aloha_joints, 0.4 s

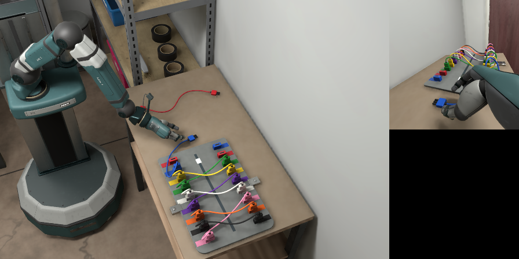R joints -49 41 116 -38 62, 446 501 57, -2 78 -63, 100 7 5, 24, tips 15 19 124, 15 74 126, 6 43 74. Torso joints 563. Base. Camera 1537 121 1434, -60 25 -76, 38 92 0
[-0.856, 0.710, 2.018, -0.672, 1.077, 0.25, 0.015, 0.019, 0.124, 0.015, 0.074, 0.126, 0.006, 0.043, 0.074, 0.563, 0.000, 0.000, 0.000]

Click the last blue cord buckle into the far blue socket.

[-0.841, 0.769, 1.990, -0.714, 1.169, 0.25, 0.015, 0.019, 0.124, 0.015, 0.075, 0.126, 0.006, 0.044, 0.074, 0.563, 0.000, 0.000, 0.000]
